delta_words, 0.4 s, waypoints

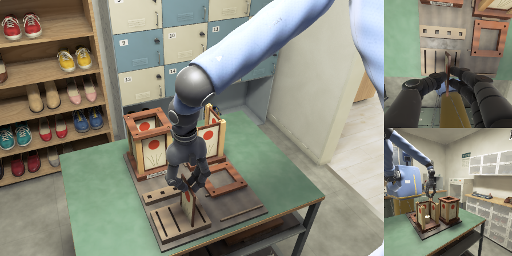R 2 706 653, 5 100 2, 92 -5 40, 3, tips 0 -13 177, 15 12 179, -15 13 178. Base. Camera 880, 1 61 79, 100 -2 0

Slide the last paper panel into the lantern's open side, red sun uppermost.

R left 3 near 1 close 3t500509496i500492497m500494498 B500500500
